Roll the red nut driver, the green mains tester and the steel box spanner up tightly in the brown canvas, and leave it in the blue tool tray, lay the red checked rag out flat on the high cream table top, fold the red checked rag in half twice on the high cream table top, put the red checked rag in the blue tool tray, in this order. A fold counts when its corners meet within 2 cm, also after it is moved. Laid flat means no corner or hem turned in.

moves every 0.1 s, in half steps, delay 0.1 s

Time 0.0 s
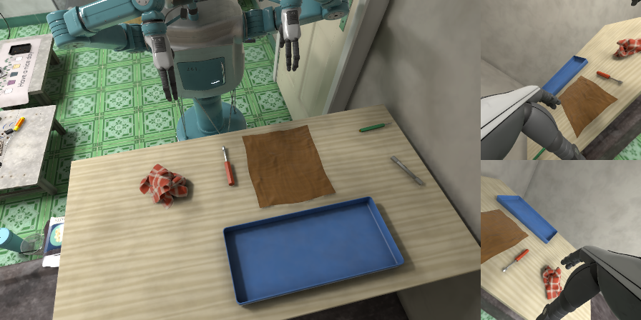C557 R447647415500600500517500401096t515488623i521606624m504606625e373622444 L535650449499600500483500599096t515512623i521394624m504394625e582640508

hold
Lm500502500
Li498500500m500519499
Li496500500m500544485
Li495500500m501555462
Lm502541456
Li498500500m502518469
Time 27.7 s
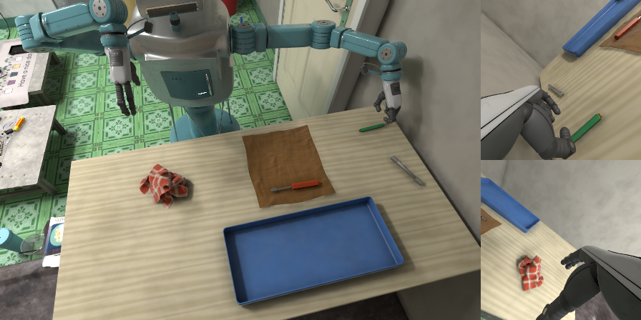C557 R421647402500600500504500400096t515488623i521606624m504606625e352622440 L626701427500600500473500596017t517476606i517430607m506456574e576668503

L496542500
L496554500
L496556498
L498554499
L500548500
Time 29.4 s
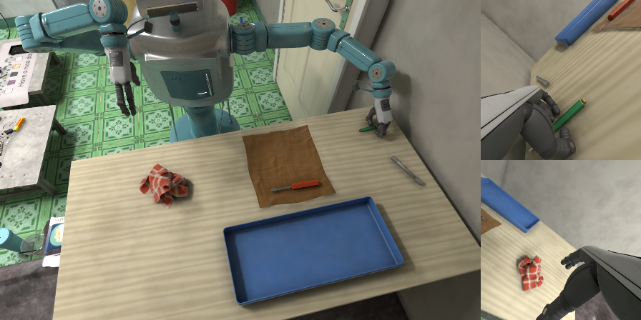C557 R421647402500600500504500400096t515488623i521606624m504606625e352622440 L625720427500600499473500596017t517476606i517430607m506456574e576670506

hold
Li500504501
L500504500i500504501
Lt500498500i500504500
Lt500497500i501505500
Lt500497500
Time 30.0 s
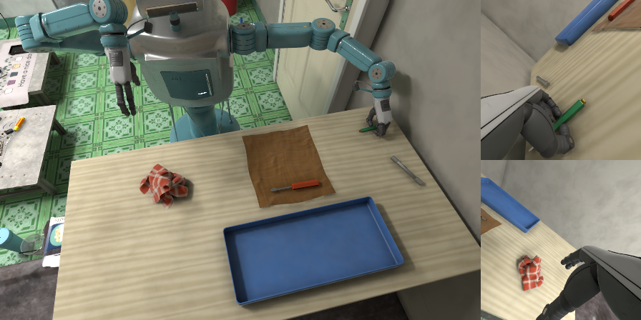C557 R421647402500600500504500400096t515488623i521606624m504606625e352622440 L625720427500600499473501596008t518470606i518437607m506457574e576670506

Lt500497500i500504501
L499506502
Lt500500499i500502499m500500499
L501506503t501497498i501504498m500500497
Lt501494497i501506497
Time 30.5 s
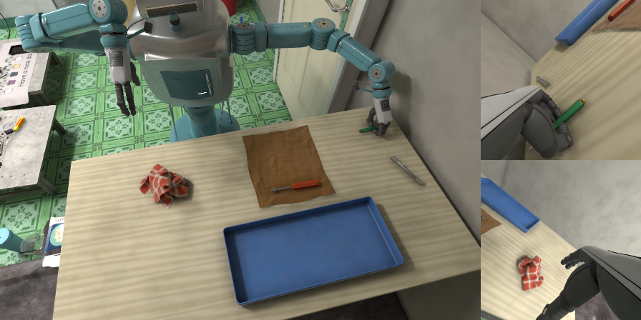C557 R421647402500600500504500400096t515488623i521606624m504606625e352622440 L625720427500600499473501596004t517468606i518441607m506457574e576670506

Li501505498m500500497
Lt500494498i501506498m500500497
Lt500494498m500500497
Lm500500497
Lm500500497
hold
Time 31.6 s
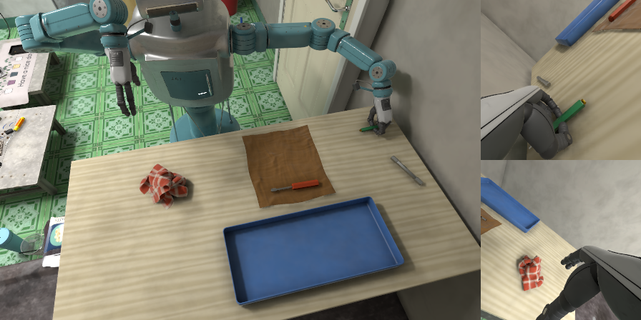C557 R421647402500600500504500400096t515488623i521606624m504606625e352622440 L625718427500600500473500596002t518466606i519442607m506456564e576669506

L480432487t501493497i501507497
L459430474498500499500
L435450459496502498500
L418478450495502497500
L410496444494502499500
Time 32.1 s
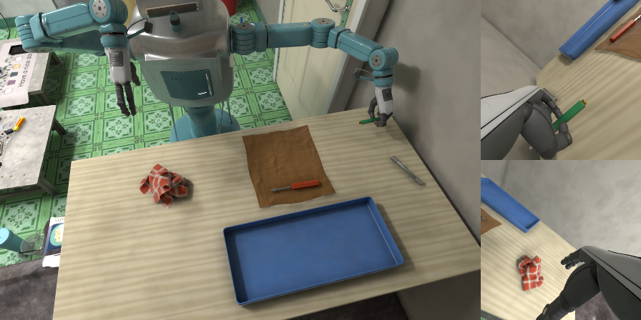C557 R421647402500600500504500400096t515488623i521606624m504606625e352622440 L617703422500600499473501596002t518466606i518443607m506455563e576668506

L408502443494502499500
L408504443494502499500
L408504443494502499500
L408504443493502501500
L408502443491504500500
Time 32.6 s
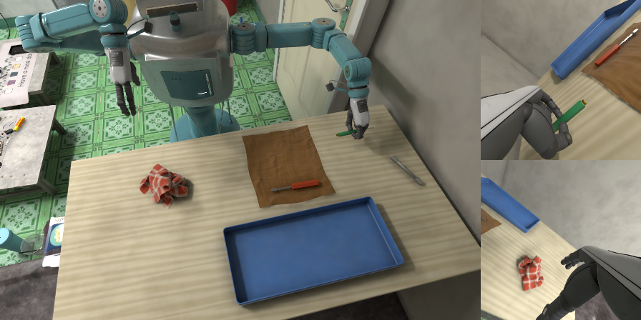C557 R421647402500600500504500400096t515488623i521606624m504606625e352622440 L593703407502600494475507597002t518466606i518443607m506455563e576667504

L408502443
L408502443494502499500
L408502443494502499500
L408502443492502498500
L408502443494502499500e494494434
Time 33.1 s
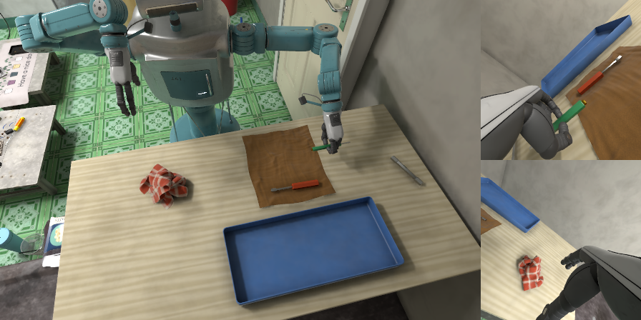C557 R421647402500600500504500400096t515488623i521606624m504606625e352622440 L569704392503599488477513597002t518466606i518443607m506455563e576667493

L408504443494502499500
L408502443492502498500
L409508445494504499500
L420520449494502499500
L434536458496502500500
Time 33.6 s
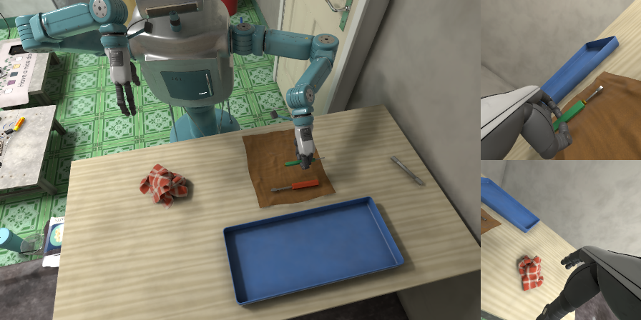C557 R421647402500600500504500400096t515488623i521606624m504606625e352622440 L545705377504598482480519596002t518466606i518443607m506455563e572666475

L461550475
L487554491498500499500
L500546500
L499534502t501494497i501505498e500504500
L499518502t500498499i500502499
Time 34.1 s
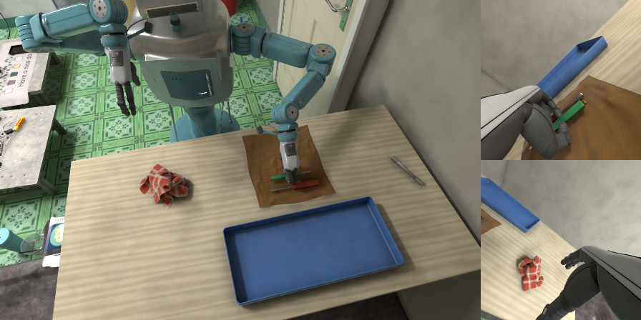C557 R421647402500600500504500400096t515488623i521606624m504606625e352622440 L536716371504598480480521596002t518466606i518443607m506455563e569670466

L500506504t500501500i500499500
L501500503t500502500
Lt500503500i500498499
Lt500503501
L500498500t500505501i499493500m500500502
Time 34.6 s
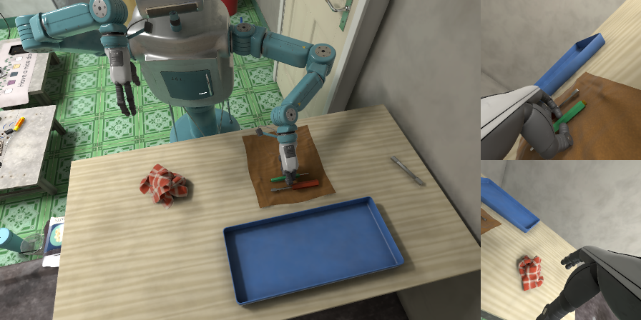C557 R421647402500600500504500400096t515488623i521606624m504606625e352622440 L536718372504598480480521596005t518468607i518441607m506455563e569670467

L500486500t500503500m500501506
L500474500
L500464500i500498500m500500506
L502458501m500500506
L510446503
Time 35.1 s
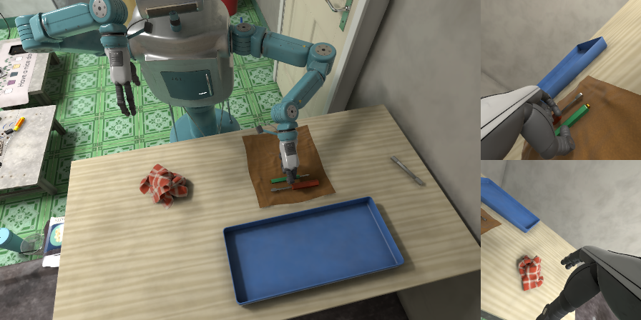C557 R421647402500600500504500400096t515488623i521606624m504606625e352622440 L536714372504598479480521596012t518473607i517434607m506456569e569669467

L522436505m500500503
L543434509
L561440514
L561452514
L548462512
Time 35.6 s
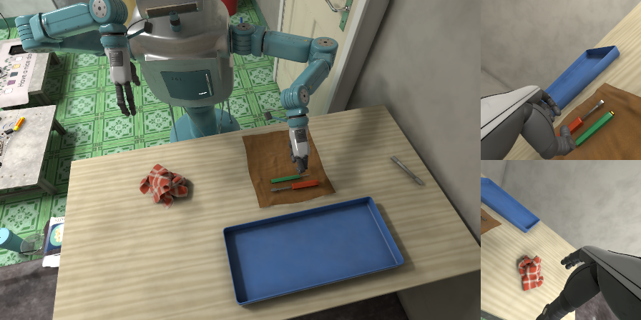C557 R421647402500600500504500400096t515488623i521606624m504606625e352622440 L544699374504598480480521596013t518473607i518434607m506456574e571665472

L526480507
L510492503
hold
hold
hold
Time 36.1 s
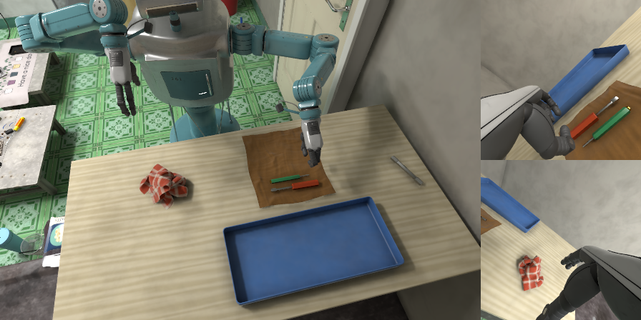C557 R421647402500600500504500400096t515488623i521606624m504606625e352622440 L551693375504598479480521596013t518473607i518434607m506456574e572664475

B503502499
B513509498
B526517496
B537525494
B544529493
B545530493
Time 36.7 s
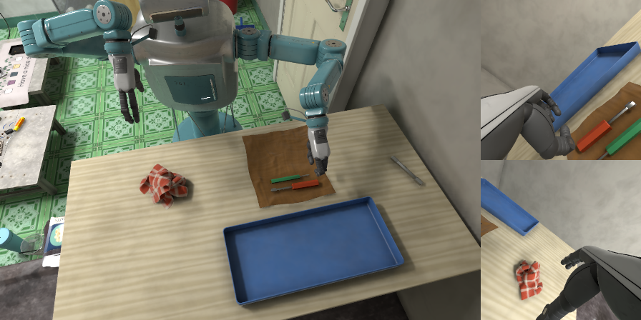C557 R427647392500600500503500400096t515488623i521606624m504606625e358622431 L556693365504598479481521596013t518473607i518434607m506456574e579664464

B541527494
B532522495
B520513497
hold
hold
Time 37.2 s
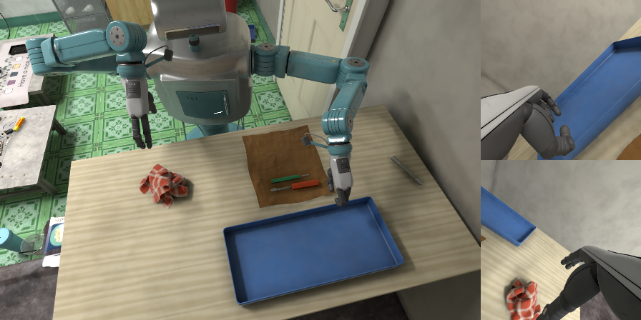C557 R438647373500600500501500400096t515488623i521606624m504606625e370622414 L567694343503598480483521596013t518473607i518434607m506456574e591664442

hold
hold
hold
hold
L519502510501486503500t500501499i500499500
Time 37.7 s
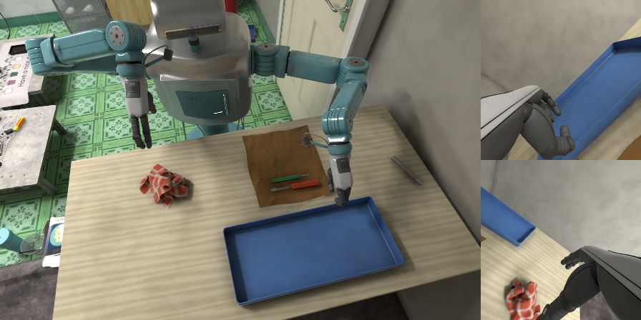C557 R437647373500600500501500400096t515488623i521606624m504606625e369622414 L566694343504598479483521596013t518473607i518434607m506456574e591664442

L540504519501470503500t499505500i499495500
L551506524503462504500i499496500
L551504524503462504500t499503500
L552504525503460504500
L552506525503460504500
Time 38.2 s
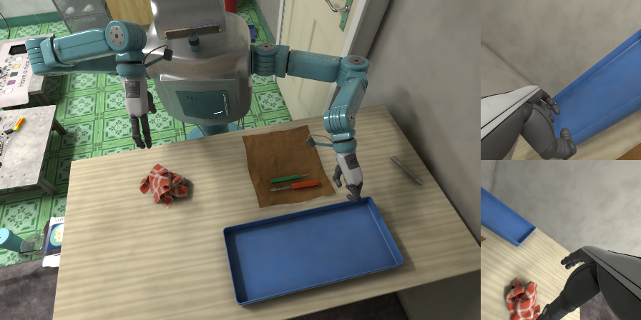C557 R437647373500600500501500400096t515488623i521606624m504606625e369622414 L575694348505598482460519590019t517477607i517429607m506456574e592665445

L551506524502462505500
L553506523502462505500
L553504523503460504500
L552504525503460504500
L551504524503462504500
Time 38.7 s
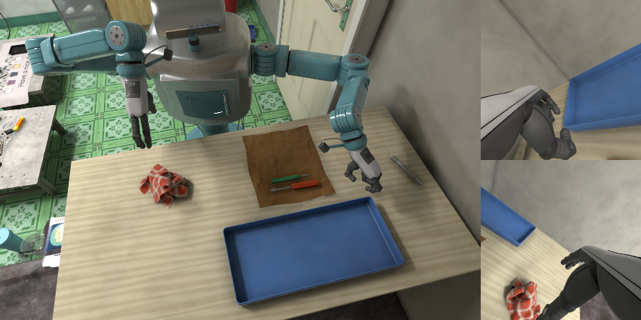C557 R437647373500600500501500400096t515488623i521606624m504606625e369622414 L591696355507599486428515568019t517477606i517429607m506456574e593665447

L551504524503462504500
L551504522503462504500
L551506524503462504500
L552506525503462504500
L552506525503460504500
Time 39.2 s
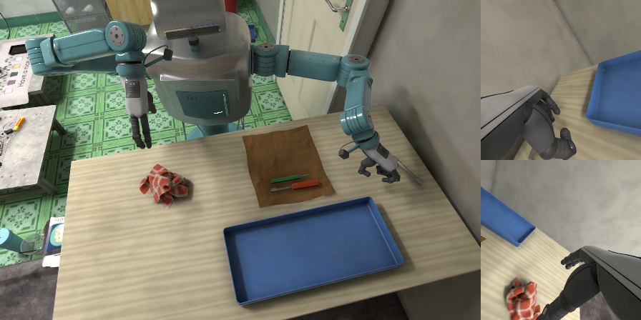C557 R437647373500600500501500400096t515488623i521606624m504606625e369622414 L603697361507599490410511543019t517477606i517429607m506456574e593666447

L553506523503460504500
L551504522503462504500e497492489
L551504524503462504500
L551504524501462503500
L552506525503462504500
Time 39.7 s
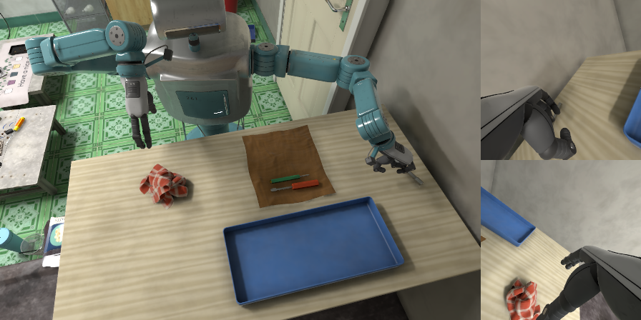C557 R437647374500600500501500400096t515488623i521606624m504606625e369622414 L616698367506600494401506510019t517477606i517429607m506456574e592665444

L553506523503462504500
L553504523503460504500
L552504525503460504500
L551506524503462504500
L552506525503462504500
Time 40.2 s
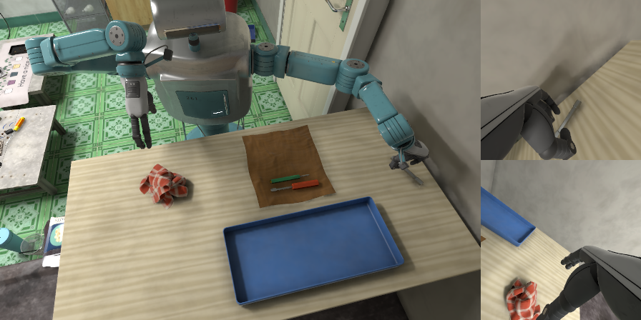C557 R437647373500600500501500400096t515488623i521606624m504606625e369622414 L630699374503600498403502474019t517477606i517429607m506456574e590664439

L551504522501462503500
L548504521501466503500
L529502513502478501500
hold
L502500501
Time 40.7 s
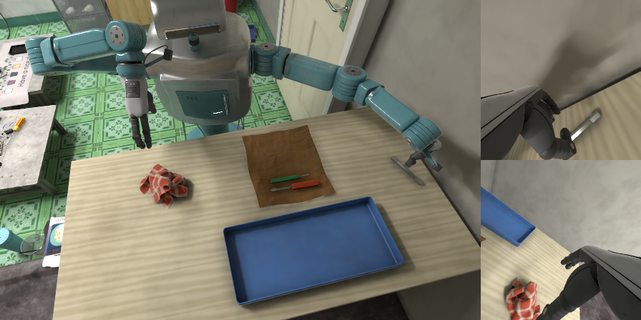C557 R437647373500600500501500400096t515488623i521606624m504606625e369622414 L642701379500600500415500447019t517477606i517429607m506456574e585663429

hold
hold
hold
L499520502
L496542503
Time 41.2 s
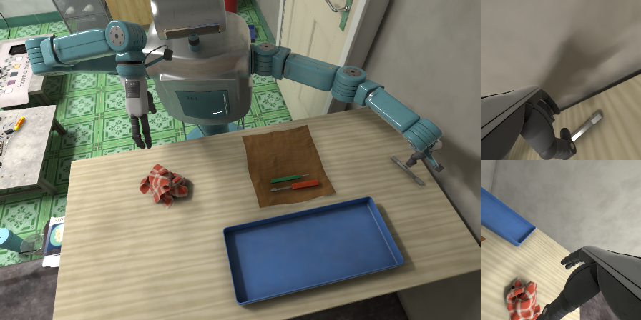C557 R437647373500600500501500400096t515488623i521606624m504606625e369622414 L642701379500600500415500447019t517477606i517429607m506456574e585663429

L496556503
L496556503
L499552502e504512509
L502546501
L500536500
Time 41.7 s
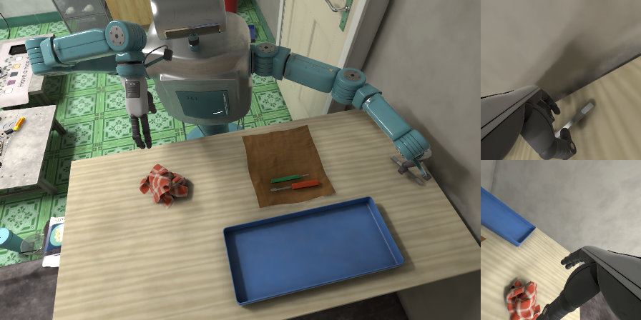C557 R437647373500600500501500400096t515488623i521606624m504606625e369622414 L641715380500600500415501447019t517477606i517429607m506456574e586668432

L498526499
L498514499
hold
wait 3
L500502500
L500504500
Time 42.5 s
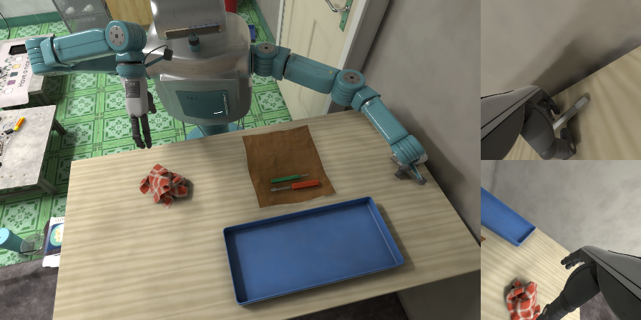C557 R437647373500600500501500400096t515488623i521606624m504606625e369622414 L641719380500600500415500447019t517477606i517429607m506456574e586670432

L500506500
Lt501495500i501505500
L500502500
hold
Li500504500
